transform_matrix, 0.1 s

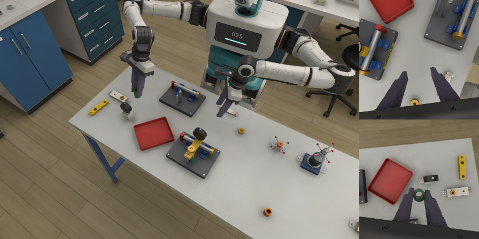R 532 -294 187, 26 -10 -96, -35 -94 0, 26. L 406 51 127, 9 -22 -97, -92 -40 0, 58. Base. Camera 1066 189 959, -51 -26 -82, -46 89 0
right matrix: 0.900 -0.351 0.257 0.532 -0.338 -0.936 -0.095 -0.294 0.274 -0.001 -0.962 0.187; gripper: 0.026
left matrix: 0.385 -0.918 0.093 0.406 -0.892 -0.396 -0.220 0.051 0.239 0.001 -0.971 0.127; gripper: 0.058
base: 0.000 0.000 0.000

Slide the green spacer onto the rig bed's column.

right matrix: 0.903 -0.351 0.246 0.490 -0.339 -0.936 -0.090 -0.258 0.262 -0.002 -0.965 0.193; gripper: 0.000
left matrix: 0.503 -0.854 0.132 0.435 -0.826 -0.520 -0.219 0.097 0.256 0.001 -0.967 0.127
